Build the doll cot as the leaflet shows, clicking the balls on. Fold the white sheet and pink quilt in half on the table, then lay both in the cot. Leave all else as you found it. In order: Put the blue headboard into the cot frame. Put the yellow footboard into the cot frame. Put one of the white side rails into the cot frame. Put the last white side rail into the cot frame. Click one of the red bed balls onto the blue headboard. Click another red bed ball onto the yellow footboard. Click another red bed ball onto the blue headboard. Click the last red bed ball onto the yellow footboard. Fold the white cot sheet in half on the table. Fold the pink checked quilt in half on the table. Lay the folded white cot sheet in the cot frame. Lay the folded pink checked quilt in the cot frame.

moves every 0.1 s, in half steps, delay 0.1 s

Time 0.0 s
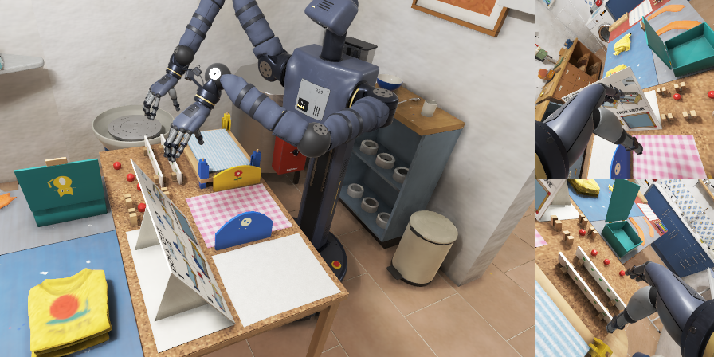C536 R425666562500600500433500426096t515488623i521606624m504606625r487607622l472604602e476557618 L461646473500600500567500574096t515512623i521394624m504394625r487393622l472396602e549623462

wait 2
R497498501499500502500
R496494500498500504500
R495488502496500505500
R492484503493498506500
R488482503492498508500
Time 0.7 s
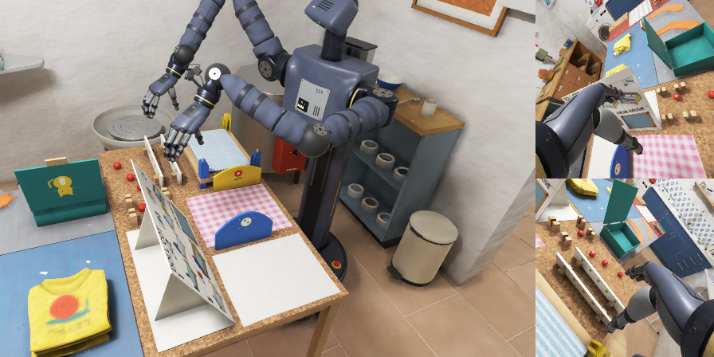C536 R424664562498600498433497426096t515488623i521606624m504606625r487607622l472604602e476558621 L461646473500600500567500574096t515512623i521394624m504394625r487393622l472396602e549623462

R487478501493500510500
R487474501491500511500
R485472500490498513500
R484472497489496515500e505542565
R485470494487496516500e503552569
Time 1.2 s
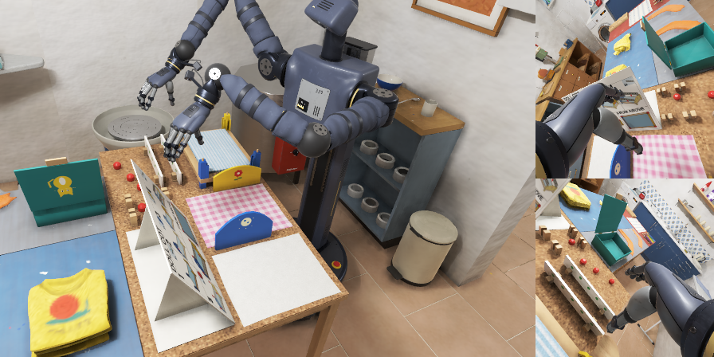C536 R420658563488599490435485426096t515488623i521606624m504606625r487607622l472604602e478563634 L461646473500600500567500574096t515512623i521394624m504394625r487393622l472396602e549624462

R487468490487496516500e502558566
R487464484486494518500e500564561
R488462477487492521500e496572555
R490458472487492521500e490578548
R493454466487492521500e485586541
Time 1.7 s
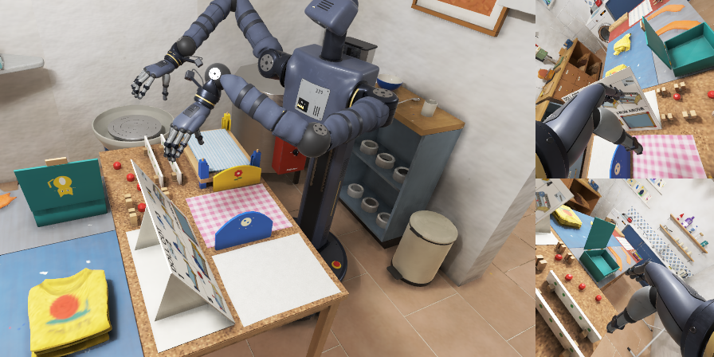C536 R415648558473593476443465426096t515488623i521606624m504606625r487607622l472604602e478580651 L461646473500600500567500574096t515512623i521394624m504394625r487393622l472396602e549624462

R496450459486490522500e479586528
R498446454485488524500e474584515
R502438449487488525500e468584504
R505440448489492521500e462582492
R500468459492498508500e460572481
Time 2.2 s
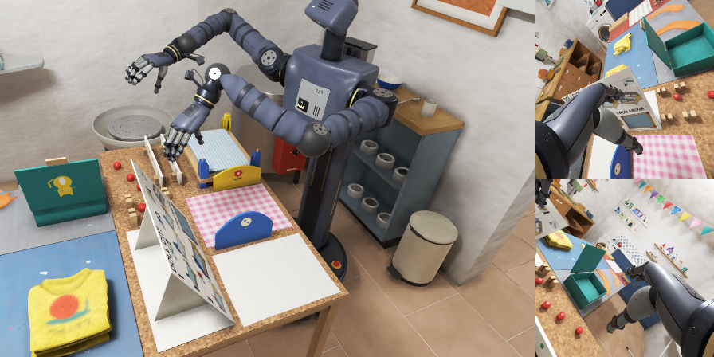C536 R414633546457582461461444427096t515488623i521606624m504606625r487607622l472604602e472603658 L461646473500600500567500574096t515512623i521394624m504394625r487393622l472396602e549623462

R494510473497504488500e465556476
R494538478503506473500e466544472
R502544475508504471500e465536470
R513542471512498472500
R523536466515496474500e465524459
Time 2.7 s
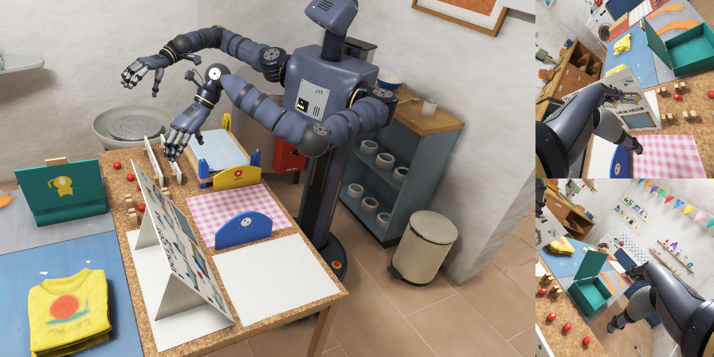C536 R414636538466586461453449428096t515488623i521606624m504606625r487607622l472604602e462618651 L461646473500600500567500574096t515512623i521394624m504394625r487393622l472396602e549624462

R530530465517492477500
R531524468518490479500
R532518470520490483500
R533512473521488487500e471500457
R534508477520488489500
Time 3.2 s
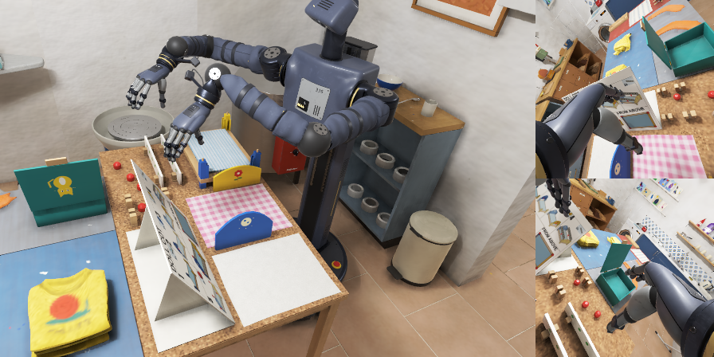C536 R423644529488596475450473418096t515488623i521606624m504606625r487607622l472604602e453625638 L461646473500600500567500574096t515512623i521394624m504394625r487393622l472396602e549623462

R530502485519488491500
R529504488517490492500
R524500491515492496500e495436487 Le498500499
R520498493515492496500e497430492
R518496499515492496500e498444490
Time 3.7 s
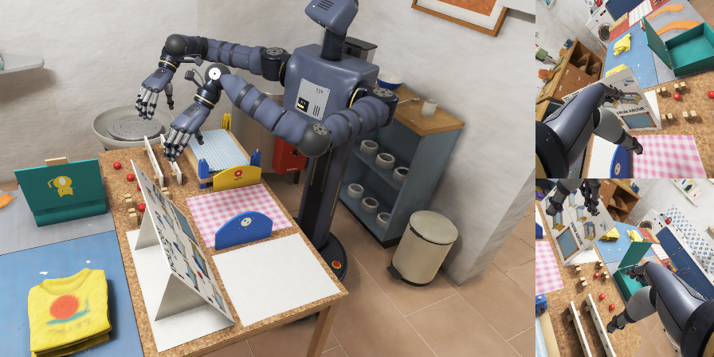C536 R431646525498600491458491410096t515488623i521606624m504606625r487607622l472604602e448621629 L461646473500600500567500574096t515512623i521394624m504394625r487393622l472396602e549623462

R515496500512494498500
R509498499507496499500
R504500500
hold
hold
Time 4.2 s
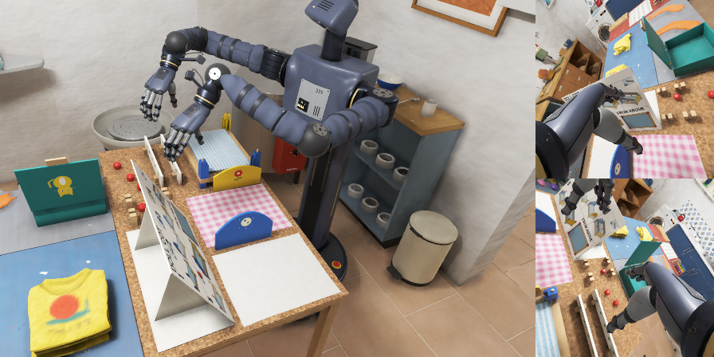C536 R434645525500600500462500407096t515488623i521606624m504606625r487607622l472604602e447614626 L461646473500600500567500574096t515512623i521394624m504394625r487393622l472396602e549624462

hold
hold
hold
R500494500e500490500 L500492500e501492498
R500480500e500478500 L502480501e501480498
R502466501e500466500 L502466501e500468500
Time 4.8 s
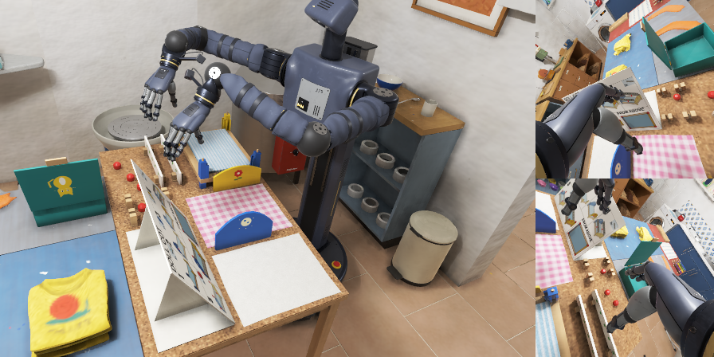C536 R434644525500600500462500407096t515488623i521606624m504606625r487607622l472604602e447613626 L461645473500600500567500574096t515512623i521394624m504394625r487393622l472396602e549623462

R502456501e500458500 L502456501e500458500
R502446501e499454497 L500448500e499450502
R500446500e499454497 L500446500e499450502
R500452500e500452500 L500450500e499452502
R500456500e500454500 L500456500e500456500
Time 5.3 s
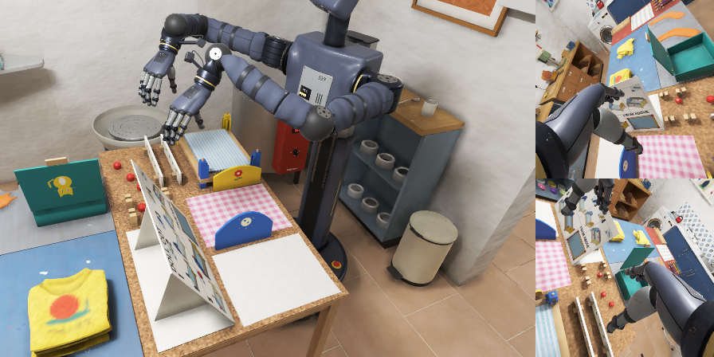C536 R434631525500600500462500407096t515488623i521606624m504606625r487607622l472604602e447602626 L461631473500600500567500574096t515512623i521394624m504394625r487393622l472396602e548611463

R500456500e500456500 L500458500e500458500
R500456500e500458500 L500454500e502456501
R502456501e500456500 L500456500e501456498
R503458499e500456500 L503458499e501458498
R501460498e500458500 L503460499e501460498
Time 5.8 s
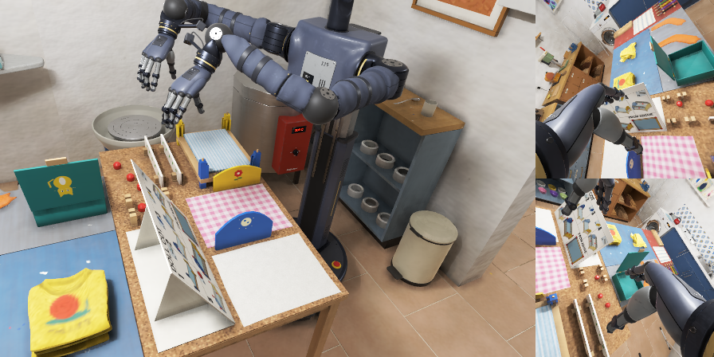C536 R434618525500600500462500407096t515488623i521606624m504606625r487607622l472604602e447589626 L461619473500600500567500574096t515512623i521394624m504394625r487393622l472396602e548599463

R500468500e500462500 L500466500e500464500
R500480500e499472502 L500480500e501474498
hold
hold
hold
